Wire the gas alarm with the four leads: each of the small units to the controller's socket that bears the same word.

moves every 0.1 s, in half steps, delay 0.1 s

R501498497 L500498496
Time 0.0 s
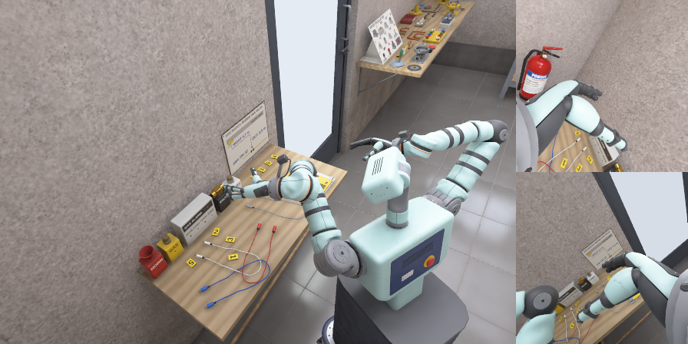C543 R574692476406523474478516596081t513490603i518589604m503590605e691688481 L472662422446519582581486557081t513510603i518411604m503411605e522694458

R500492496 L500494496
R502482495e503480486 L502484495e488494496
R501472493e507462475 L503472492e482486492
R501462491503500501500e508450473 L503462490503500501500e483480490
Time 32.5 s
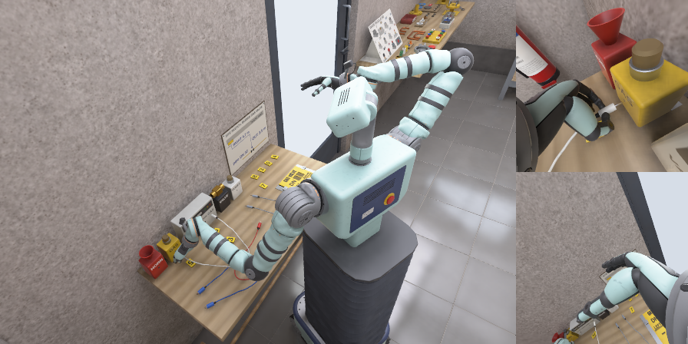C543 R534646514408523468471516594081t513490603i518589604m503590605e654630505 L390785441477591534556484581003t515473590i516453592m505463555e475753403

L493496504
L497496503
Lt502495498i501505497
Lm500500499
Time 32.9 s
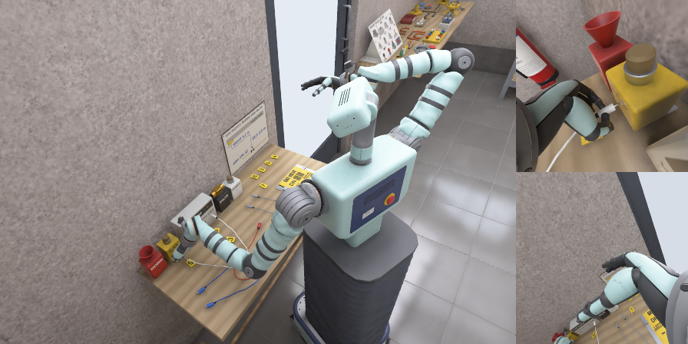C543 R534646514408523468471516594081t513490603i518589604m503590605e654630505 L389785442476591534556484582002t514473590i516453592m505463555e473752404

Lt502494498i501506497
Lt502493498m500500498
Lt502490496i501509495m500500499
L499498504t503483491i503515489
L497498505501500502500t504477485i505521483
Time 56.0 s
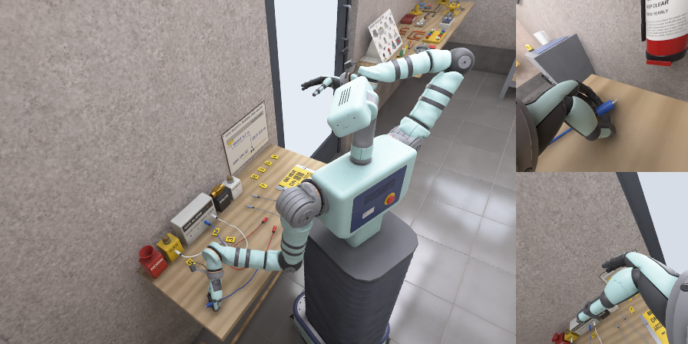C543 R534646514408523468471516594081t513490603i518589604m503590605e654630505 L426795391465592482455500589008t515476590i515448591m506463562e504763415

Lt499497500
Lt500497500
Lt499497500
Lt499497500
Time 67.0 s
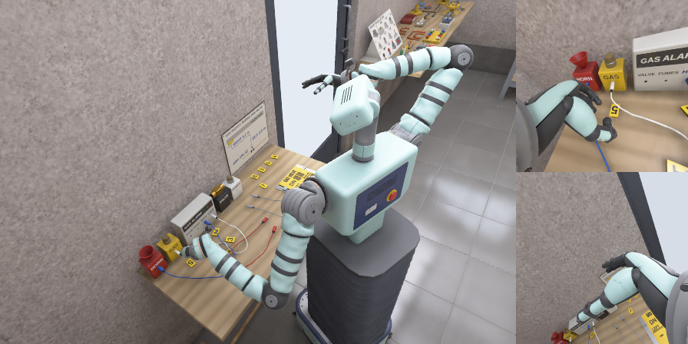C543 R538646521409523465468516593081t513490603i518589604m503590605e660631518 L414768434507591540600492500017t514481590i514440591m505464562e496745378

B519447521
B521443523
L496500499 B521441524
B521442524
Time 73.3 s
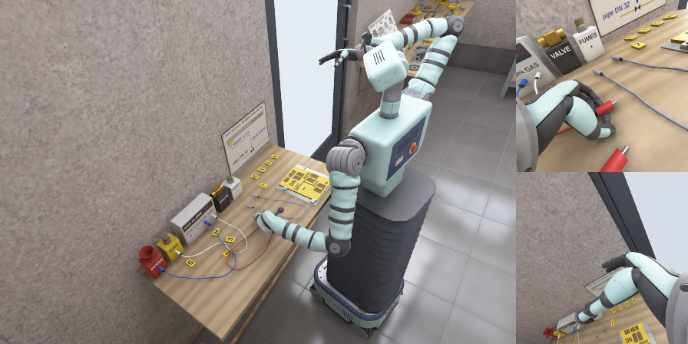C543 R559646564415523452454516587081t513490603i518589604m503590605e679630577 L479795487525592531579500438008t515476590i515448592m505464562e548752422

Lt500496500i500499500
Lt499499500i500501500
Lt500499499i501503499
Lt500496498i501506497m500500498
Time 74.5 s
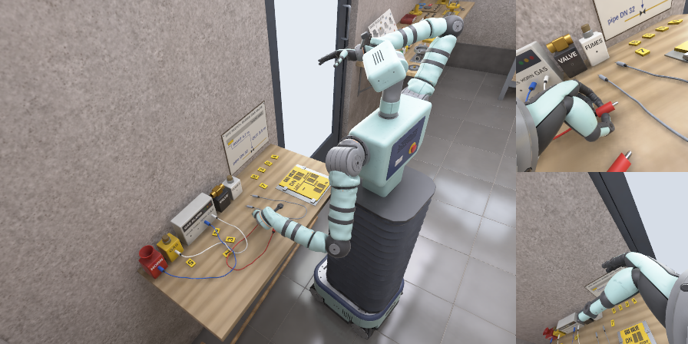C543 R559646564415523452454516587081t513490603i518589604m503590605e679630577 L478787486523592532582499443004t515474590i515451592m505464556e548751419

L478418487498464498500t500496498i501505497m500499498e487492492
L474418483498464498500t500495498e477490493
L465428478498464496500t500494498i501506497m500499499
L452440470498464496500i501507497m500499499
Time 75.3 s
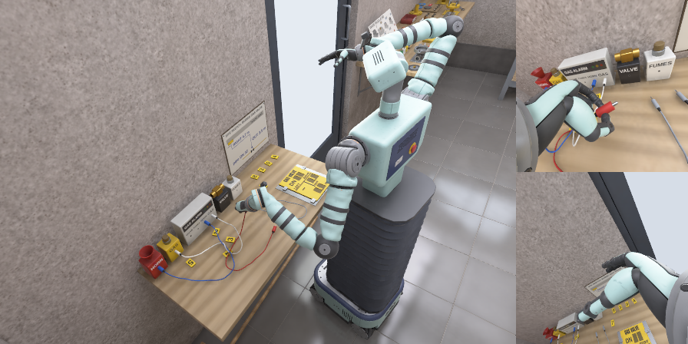C543 R559646564415523452454516587081t513490603i518589604m503590605e679630577 L458759474507592538600493498004t515474590i515452592m505462553e534746417

L430502454498462496500
L430502454498462498500
L430504456500464498500
L430506456499464496500
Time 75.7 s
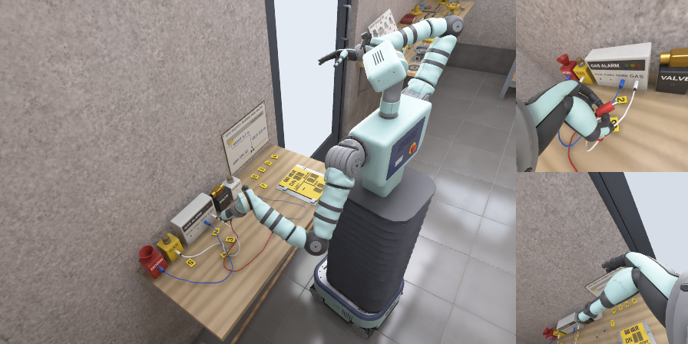C543 R559646564415523452454516587081t513490603i518589604m503590605e679630577 L442760463499593538596491526004t515474590i515452592m505462553e525744421

L430512458498462496500
L431520462498462498500
L434530470500464498500
L439544482500464498500
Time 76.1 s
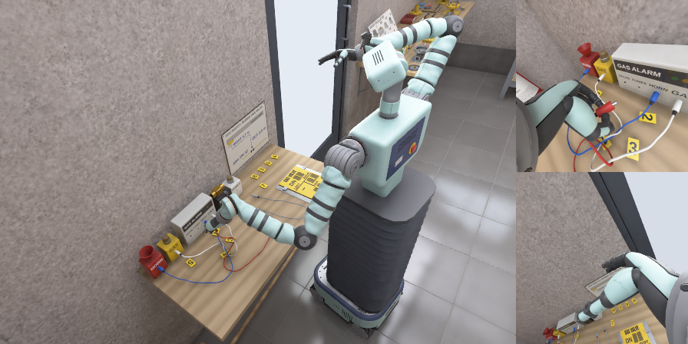C543 R559646564415523452454516587081t513490603i518589604m503590605e679630577 L428763455492593537586488549004t515474590i515452592m505462553e518743426

L449552492498466498500
L462554503498470498500
L473552509500474498500
L483548512500476500500
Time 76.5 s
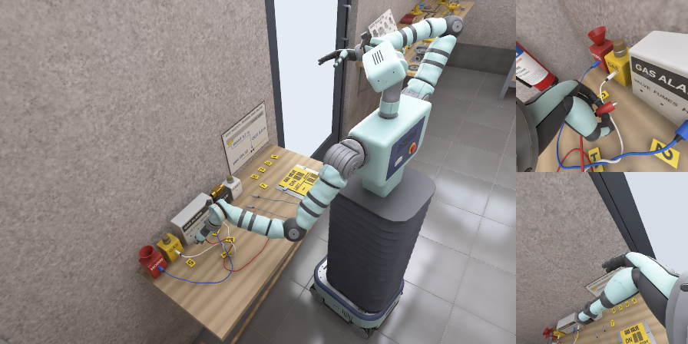C543 R559646564415523452454516587081t513490603i518589604m503590605e679630577 L415774452485593534571486569004t515474590i515452592m505462553e510742435

L489540511500482500500
L491530509500488500500
L493522509500494500500t500496499i501505497
L497516506t500498500i500503498
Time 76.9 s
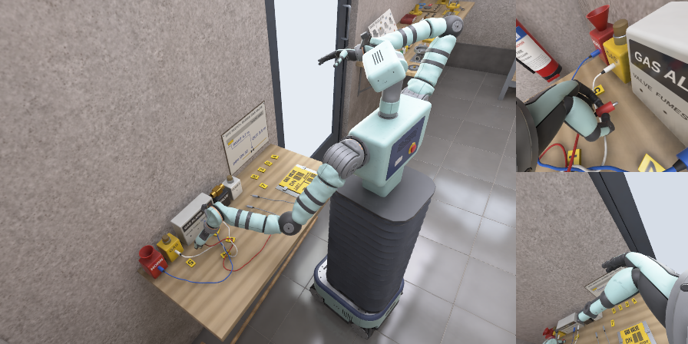C543 R559646564415523452454516587081t513490603i518589604m503590605e679630577 L411784455482593532560485579004t515474590i515452592m505462553e507743443

L498508502m500501501
Li501503498
hold
hold
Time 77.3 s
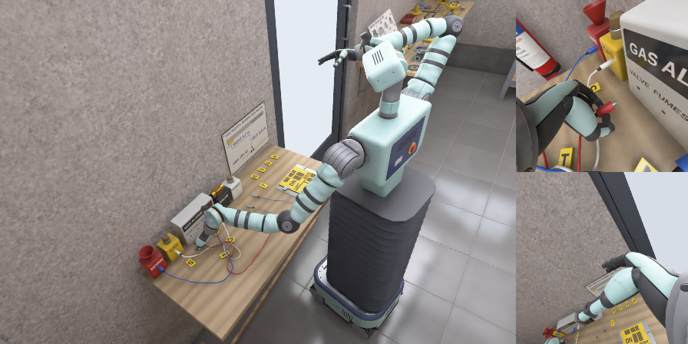C543 R559646564416523452454516587081t513490603i518589604m503590605e679630577 L411786455481593532559485579005t515474591i515451592m505463554e506742444

hold
hold
L495496507498498498500
L485494512498496496500
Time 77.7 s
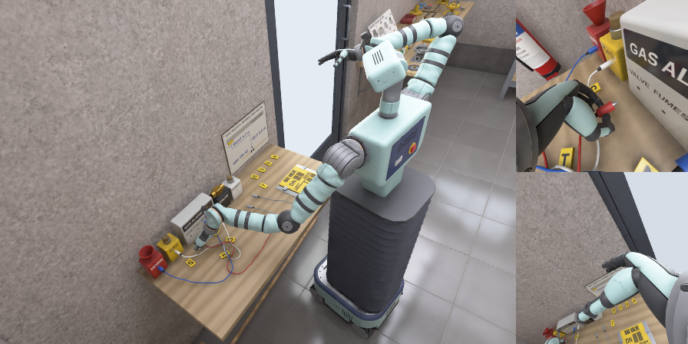C543 R559646564416523452454516587081t513490603i518589604m503590605e679630577 L411786455481593532559485579005t515475591i516451591m505463554e506742444

L480494517495496495500
L478494517495496495500
L478494517498498496500
L482494514498498498500
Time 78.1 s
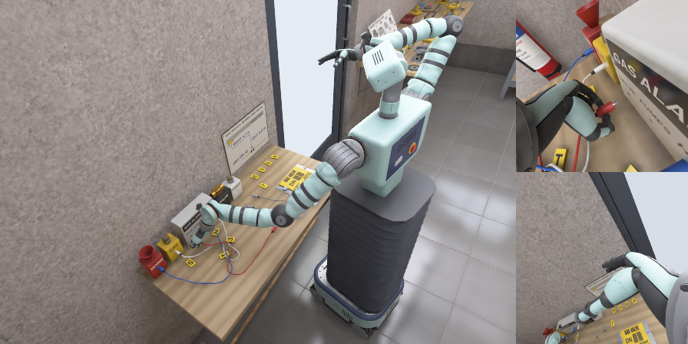C543 R558646564415523452454516587081t513490603i518589604m503590605e679630577 L406786459484594529556484581005t515475591i516451591m505463554e499737451

L487494512
L491494509
L495494505
L498494502
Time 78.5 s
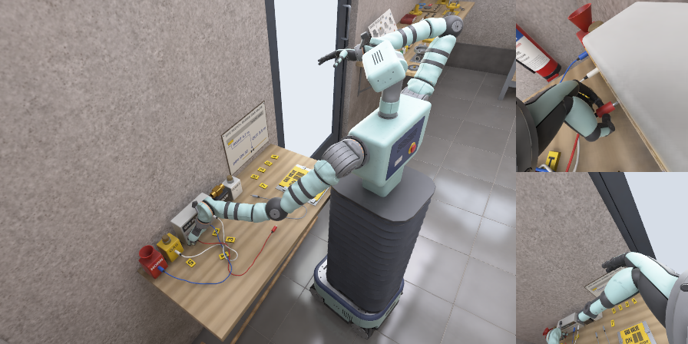C543 R558646564416523452454516587081t513490603i518589604m503590605e679630577 L402786461485595528555485582005t515475591i516451591m505463554e496734454

L500496502t501496498m500500501
Li500504498
Lt501495498i500505498m500500499
Lt501494498
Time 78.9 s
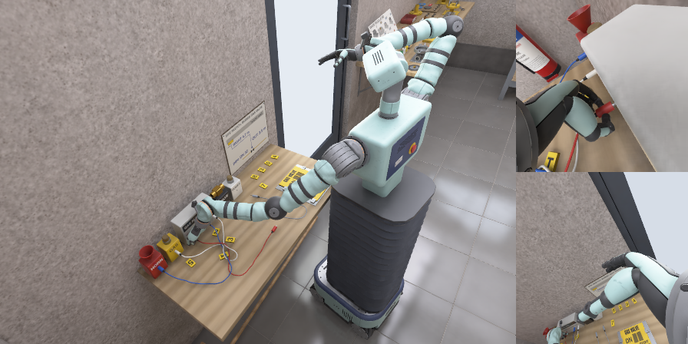C543 R559646564416523452454516587081t513490603i518589604m503590605e679630577 L402786461485595528555485582005t515474590i515451591m505463555e495734454

L502496500t501493497i501507497
L507496495m500499499
L517496490t501492497i501508496
L522496485t501495498i501505498
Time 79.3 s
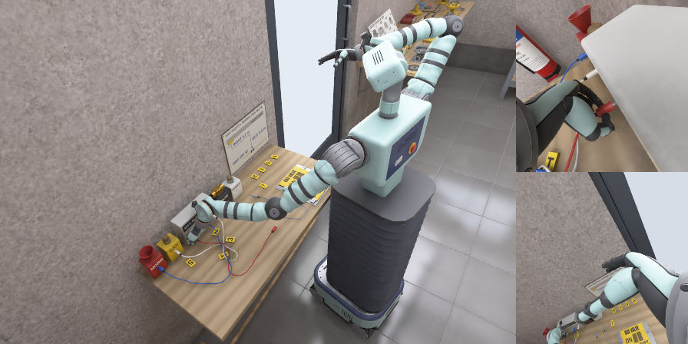C543 R559646564416523452454516587081t513490603i518589604m503590605e679630577 L403786461485595528556485582004t515474590i515452592m505463553e496734454

L524496483t501497499i501503499
L520496485m500501501
L515496492m500501502
Li500504498
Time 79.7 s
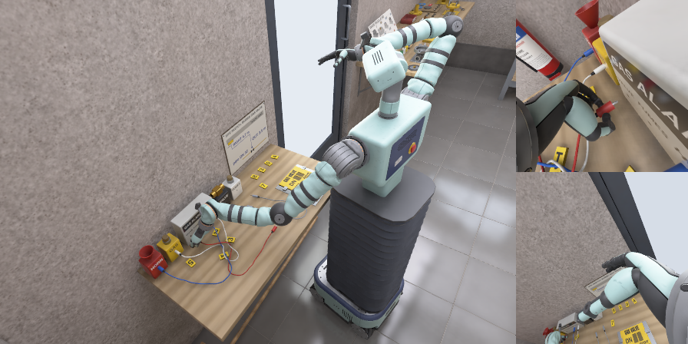C543 R559646564416523452454516587081t513490603i518589604m503590605e679630577 L407786458485595528556485582005t516474590i516451592m505462553e500739450

L502496500
hold
hold
hold
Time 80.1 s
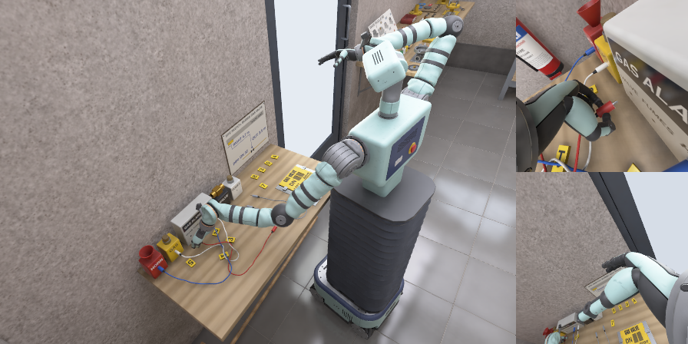C543 R558646564416523452454516587081t513490603i518589604m503590605e679630577 L408786458485595528555485582004t516474590i515452592m505463555e501739449

hold
hold
L504494499
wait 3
L494498503500504500500
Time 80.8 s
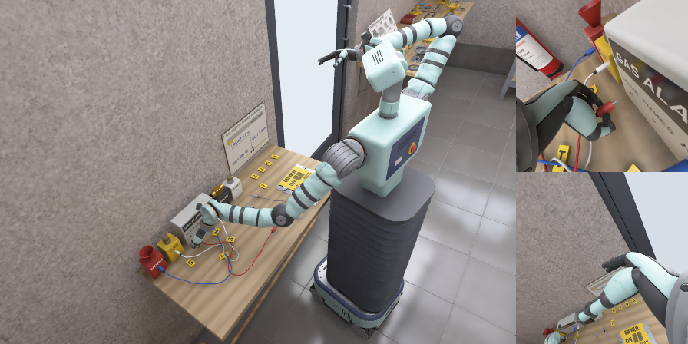C543 R559646564416523452454516587081t513490603i518589604m503590605e679630577 L408785457485595528555485582004t516474590i515452592m505463555e501739449

L487500508500508500500
L483498510500508500500
L483498512
L485496512500502500500
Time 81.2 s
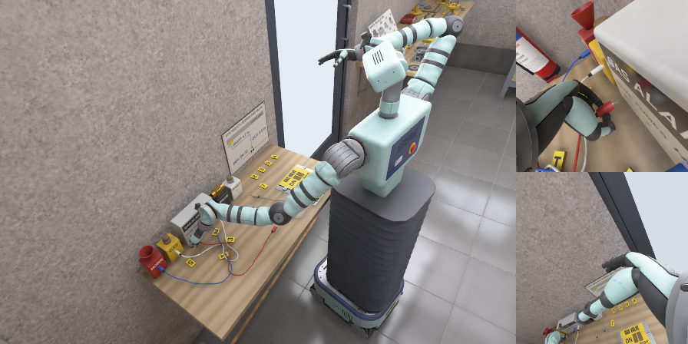C543 R559646564415523452454516587081t513490603i518589604m503590605e679630577 L404786459486595529559485579004t516474590i515452592m505463555e498736451

L491496509
L495496507t499496499
hold
L498494502i501505498
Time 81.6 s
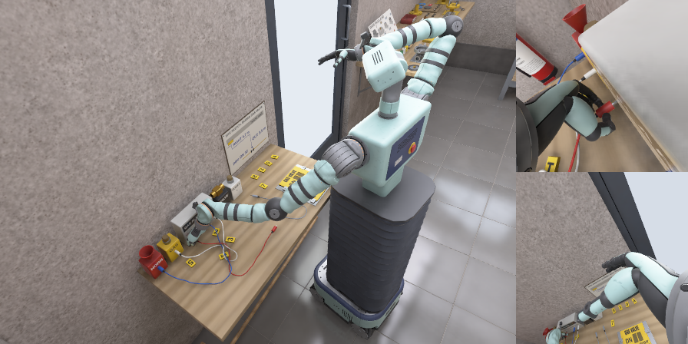C543 R558646564416523452454516587081t513490603i518589604m503590605e679630577 L402787461487595528560485579004t516474590i515452592m505463555e496734453

Lt500495498i501505497
Li501506497m500500499
Lt501494497i501507496
L502496502500500502500t502491496i502509495
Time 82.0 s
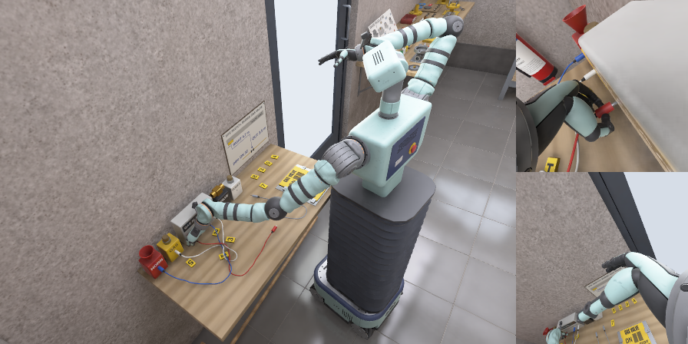C543 R559646564416523452454516587081t513490603i518589604m503590605e679630577 L402786461487595529560485579004t514474590i515452592m505463554e495734453

L502496504503500506500t502484492i503515490
L501496506505498507500t503477487i505521484
L499496506507498509500t503479488i504519485
L499494506509498511500t503483492i503517489m500499499
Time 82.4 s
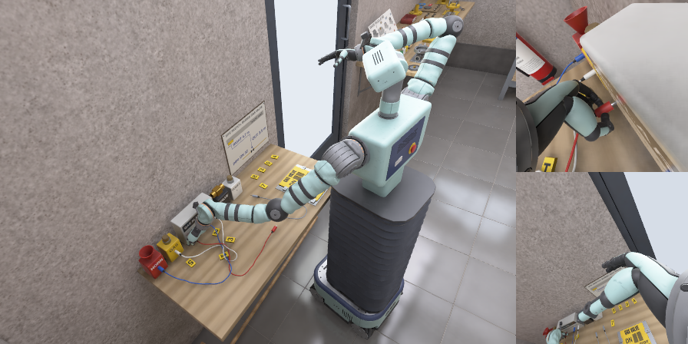C543 R559646564416523452454516587081t513490603i518589604m503590605e679630577 L402786462482593531560485579001t514472589i516452591m505463554e497736452

L497494508509498511500t504482491i504519487
L495494511507500509500t504480489i505520484
L495494511503500506500t504479488i505522483
L494494513
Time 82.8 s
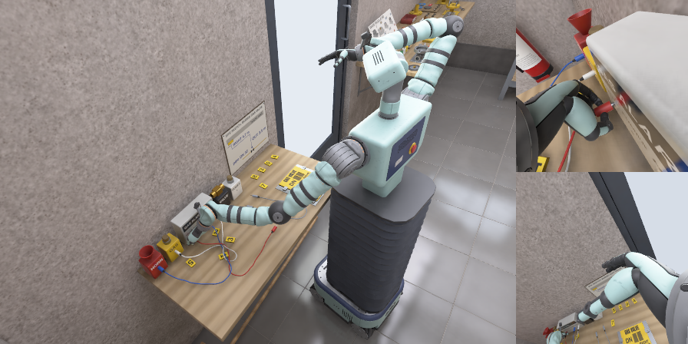C543 R559646564416523452454516587081t513490603i518589604m503590605e679630577 L401786462476590536560484579002t514471589i515452592m505462553e499737451

L492494515
L492492515
L492492515
L490492515
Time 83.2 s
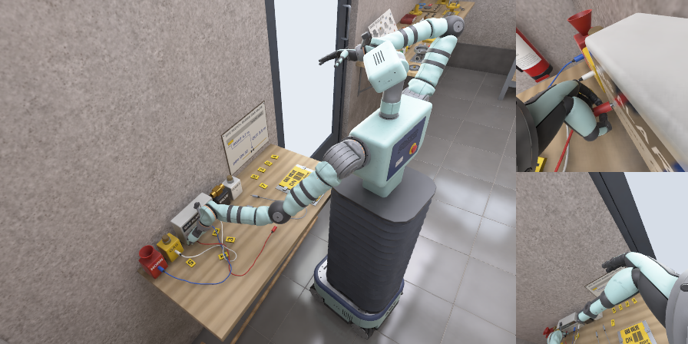C543 R559646563416523452454516587081t513490603i518589604m503590605e679630577 L400786463475590536559485579001t512471589i515452592m505462552e498737452

hold
hold
hold
hold
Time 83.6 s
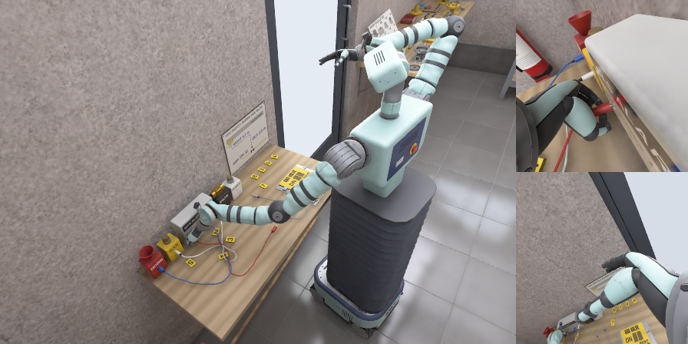C543 R559646563415523452454516587081t513490603i518589604m503590605e679630577 L400786463475590536559485579001t512471589i515452592m505462552e498736452

hold
hold
hold
hold
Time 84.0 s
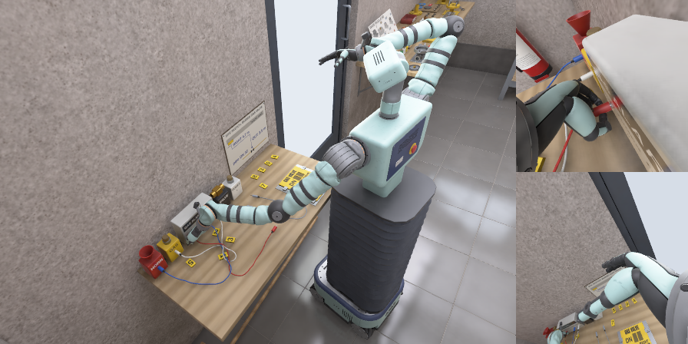C543 R559646563415523452454516587081t513490603i518589604m503590605e679630577 L400786463475590536559485579001t512471589i515452592m505462552e498736452

hold
L496492515
L494492517
hold
L492490515
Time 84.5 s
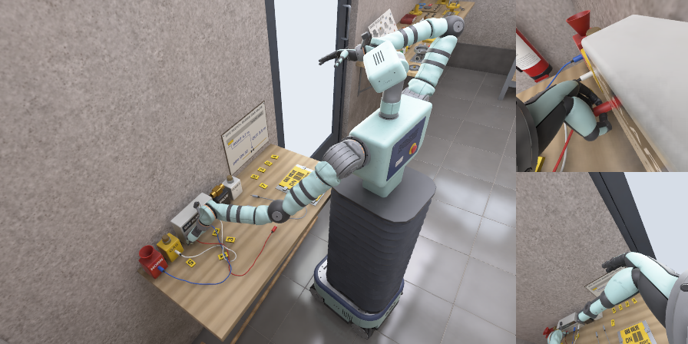C543 R559646563415523452454516587081t513490603i518589604m503590605e679630577 L400786464475590536559485579001t512470589i515452592m505462552e498736453

L492492515
L492492515
hold
hold
hold
